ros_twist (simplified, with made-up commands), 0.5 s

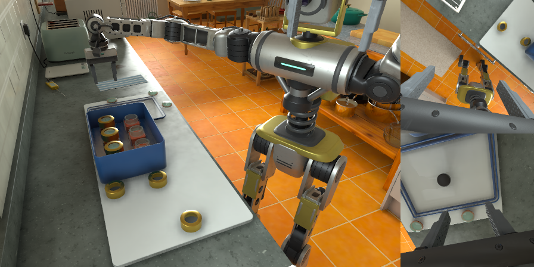R 308 -674 156, 1 0 -100, 91 -42 1, 63. L 369 163 480, 0 0 -100, 0 -100 0, 110. Base. Camera 878 343 615, -62 -56 -54, -67 74 -1

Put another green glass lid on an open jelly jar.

right_twist: {linear: {x: -0.086, y: -0.122, z: -0.131}, angular: {x: 0.00, y: 0.01, z: 0.70}}
right_gripper: {position: 0.063}
left_twist: {linear: {x: 0.000, y: 0.000, z: 0.000}, angular: {x: 0.00, y: 0.00, z: 0.00}}
left_gripper: {position: 0.110}
cmd_vel: {linear: {x: 0.000, y: 0.000}, angular: {z: 0.000}}
